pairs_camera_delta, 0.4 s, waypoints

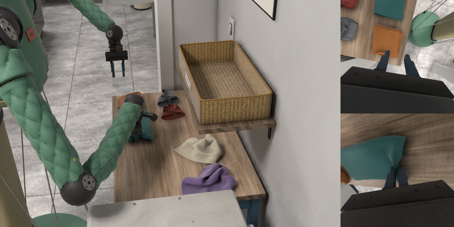R -154 102 1900, -2 67 74, 17 73 -66, 9. L -264 -198 2150, 8 98 16, -99 10 -10, 40. Base. Camera 1871, -3 -85 -52

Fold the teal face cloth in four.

R: position x=-3 y=-28 z=-6 rotation rx=-3.6 ry=+0.4 rz=-0.4 grip=-4 | L: position x=+0 y=+0 z=+0
